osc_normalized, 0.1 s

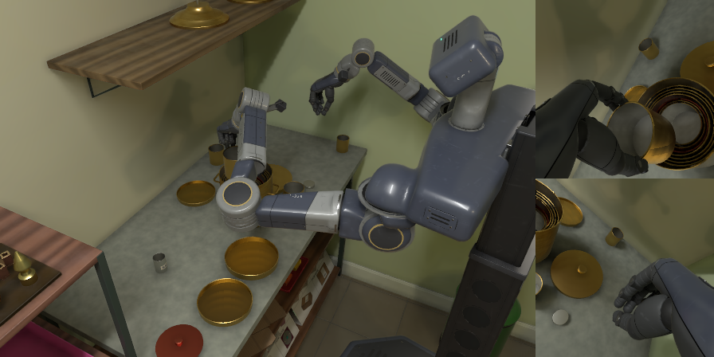R 539 -266 289, 0 0 -100, 97 24 0, 2, tips 15 38 124, 21 56 125, 4 56 125, -13 56 122, -28 58 109. L 616 66 265, 2 6 -100, -93 36 0, 75, tips 16 -4 126, 24 -94 127, 7 -94 125, -10 -43 56, -22 -42 51. Base. Camera -154 879 970, 51 -63 -58, -78 -62 -1

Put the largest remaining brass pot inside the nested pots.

[0.000, -0.002, -0.001, 0.000, 0.000, 0.000, 0.95, 0.000, 0.000, 0.000, 0.000, 0.000, 0.000, 0.000, 0.000, 0.000, 0.000, 0.000, 0.000, 0.000, 0.000, 0.000, 0.015, -0.070, -0.025, 0.015, -0.007, -0.017, -0.25, 0.000, 0.000, 0.000, 0.000, 0.000, 0.000, 0.000, 0.000, 0.000, 0.000, 0.000, 0.000, 0.000, 0.000, 0.000, 0.000, 0.000, 0.000]
